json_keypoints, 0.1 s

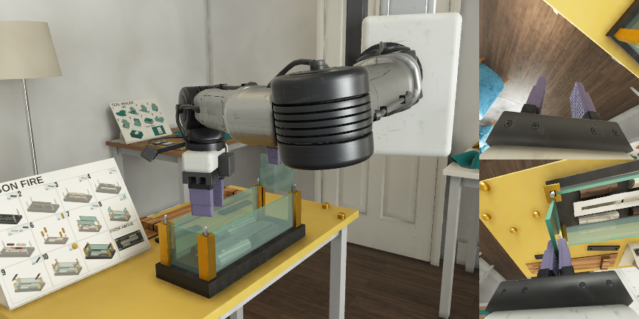R 342 -268 1041, 0 0 -100, 37 93 0, 5. L 340 361 1109, 0 0 -100, -1 -100 0, 44. Base. Camera 74 1080 1369, 27 -94 -23, -96 -27 -3
{"right": {"points": [341.9, -267.3, 1160.9, 337.0, -279.1, 1041.0, 346.2, -256.2, 1040.9]}, "left": {"points": [339.4, 361.0, 1228.9, 339.5, 328.6, 1109.0, 340.0, 392.6, 1108.8]}, "base": [0.0, 0.0, 0.000]}

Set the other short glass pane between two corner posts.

{"right": {"points": [341.8, -267.1, 1151.9, 337.8, -276.9, 1032.0, 345.3, -258.3, 1031.9]}, "left": {"points": [339.5, 360.9, 1228.9, 339.6, 328.5, 1109.1, 340.1, 392.5, 1108.8]}, "base": [0.1, -0.1, 0.000]}
